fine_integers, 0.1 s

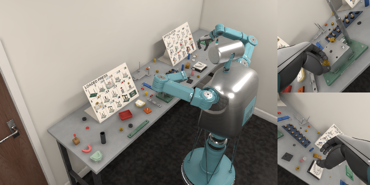R 432 -350 297, 0 0 -100, 100 0 0, 29, tips 15 25 124, 23 69 125, 7 69 125. L 454 42 88, 0 -1 -100, -99 12 0, 20, tips 17 -30 124, 24 -65 125, 5 -65 125. Base. Camera -399 1394 1388, 51 -57 -64, -75 -66 0
43153,-35007,29744,22186,22218,4,2912,1487,2463,12421,2343,6886,12506,662,6865,12538,45412,4230,8790,20792,-23523,114,2003,1661,-2996,12391,2406,-6478,12470,549,-6520,12465,0,0,0

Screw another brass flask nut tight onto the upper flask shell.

43167,-35026,29713,22188,22225,12,2901,1505,2540,12448,2341,6892,12504,660,6884,12544,45396,4101,8790,25802,-17917,-18,2120,1461,-2796,12491,2406,-6578,12570,649,-6520,12565,-1,1,0
